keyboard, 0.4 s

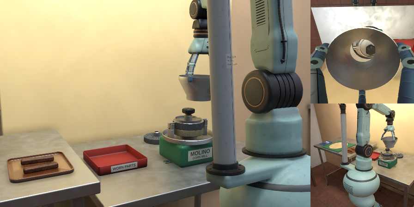R 172 109 1178, 0 100 0, -100 0 5, 142, tips 0 -83 145, 74 42 144, -74 42 144. Base. Camera 1232, 0 18 98, 100 -1 0

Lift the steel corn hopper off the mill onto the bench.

> d83 f28 w13 x4 index -1 1 0
